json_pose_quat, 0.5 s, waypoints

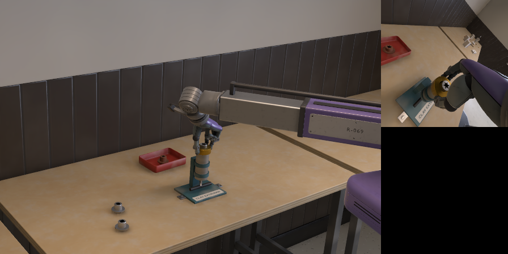R 604 423 168, 1 2 -100, 48 -87 -1, 46, tips 15 15 122, 24 77 123, 6 77 123, -8 29 64, -17 31 56. Base. Camera -1075 1249 986, 84 -39 -37, -40 -92 5
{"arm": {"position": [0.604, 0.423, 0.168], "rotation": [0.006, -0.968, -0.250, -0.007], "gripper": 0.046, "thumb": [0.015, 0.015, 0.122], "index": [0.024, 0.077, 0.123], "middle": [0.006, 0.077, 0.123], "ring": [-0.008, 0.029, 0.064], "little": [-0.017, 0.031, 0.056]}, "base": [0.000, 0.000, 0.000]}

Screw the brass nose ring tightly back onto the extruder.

{"arm": {"rotation": [0.000, -0.999, -0.047, 0.000], "gripper": 0.050, "thumb": [0.016, 0.013, 0.122], "index": [0.024, 0.079, 0.123], "middle": [0.006, 0.079, 0.123], "ring": [-0.008, 0.029, 0.063], "little": [-0.017, 0.031, 0.057]}, "base": [0.001, 0.001, 0.000]}
